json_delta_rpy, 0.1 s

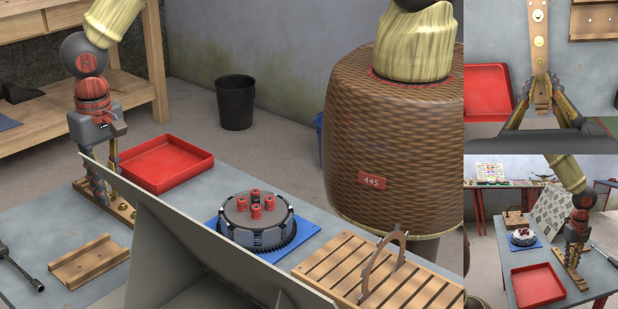R 558 -405 40, -1 0 -100, 99 -17 -1, 22. Camera 1154 331 620, -71 -51 -49, -57 82 -3

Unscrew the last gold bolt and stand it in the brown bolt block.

{"arm": {"position": {"x": -1.0, "y": 3.1, "z": 14.7}}}
